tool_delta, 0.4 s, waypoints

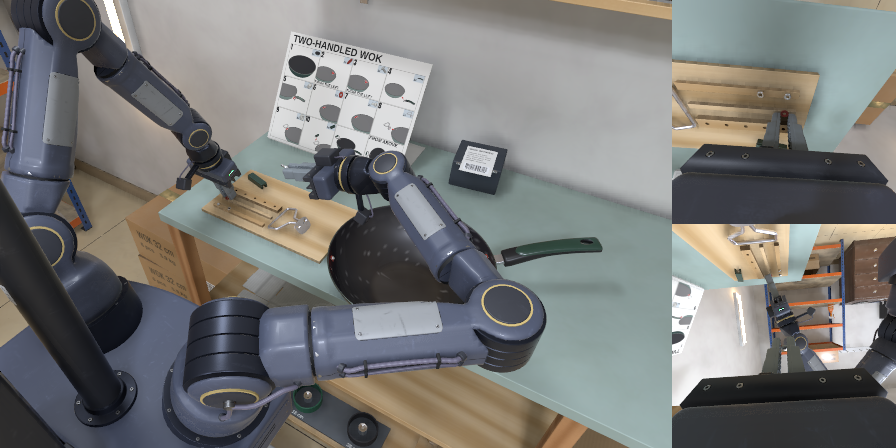R -85 543 754, -82 30 49, -51 0 -86, 8. L -262 716 904, 16 95 26, -85 0 52, 11. Base. Camera 746, 0 67 74, 100 0 0

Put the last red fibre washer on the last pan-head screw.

R500500500500500500498 L493500477501500500498 B500500500
